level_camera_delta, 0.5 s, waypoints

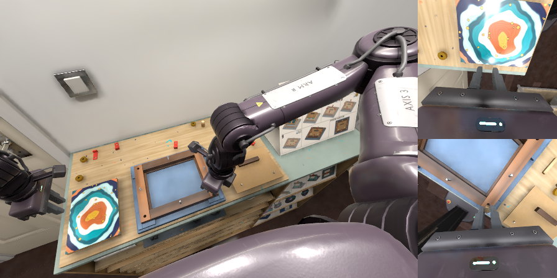R 16 526 231, -12 99 6, 49 0 87, 12. L -442 526 167, 0 100 0, 35 0 -94, 22. Base. Camera 632, 0 78 62, 100 0 0

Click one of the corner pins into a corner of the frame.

R501522502501500501488 L500500500 B500500500
